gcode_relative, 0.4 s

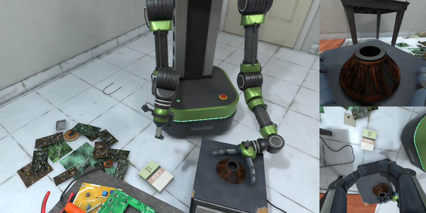R 516 -257 406, -10 5 -99, -87 48 11, 28, tips 0 -23 145, 12 22 147, -12 22 146. L 603 26 224, 57 -79 -21, -82 -57 -8, 126, tips 0 102 127, 12 -101 129, -12 -101 129. Camera 1101 -309 1063, -75 5 -66, 10 99 -3

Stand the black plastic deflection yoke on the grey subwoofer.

T1 G91 G1 X0.0 Y0.1 Z0.0 A0.0 B0.0 C0.0 S27.8
T2 G91 G1 X-16.2 Y23.8 Z42.8 A-0.2 B0.0 C0.0 S126.1
T2 M100 (thumb) 0.0 -1.4 1.7
